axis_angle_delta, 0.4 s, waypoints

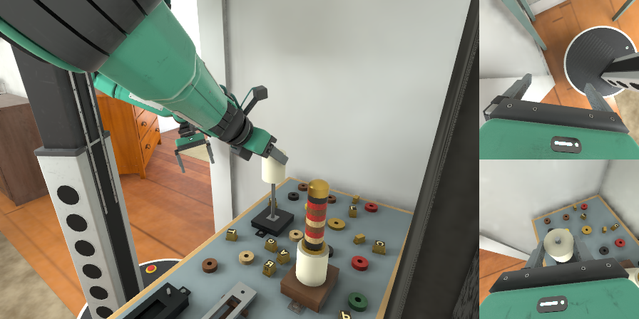R 456 -105 981, 55 54 -64, 71 -71 1, 58. L 166 264 777, 29 -28 -92, -88 -46 -14, 110. Base. Camera 451 -747 1254, -11 91 -40, 99 10 -3

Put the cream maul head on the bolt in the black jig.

right position: -0.1 0.0 -7.6; gripper: 4.8
left position: 0.0 0.0 0.0
base: 0.0 0.0 0.0
